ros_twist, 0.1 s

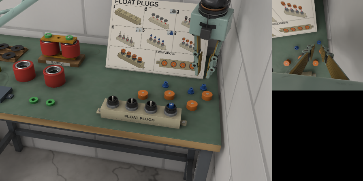R 889 -660 102, 15 -3 -99, -28 -96 -1, 29. Base. Camera -65 -571 661, 80 14 -58, 18 -98 2

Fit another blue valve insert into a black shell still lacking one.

twist: {linear: {x: 0.060, y: -0.031, z: -0.058}, angular: {x: -0.08, y: -0.08, z: -0.40}}
gripper: {position: 0.029}
cmd_vel: {linear: {x: 0.000, y: 0.000}, angular: {z: 0.00}}
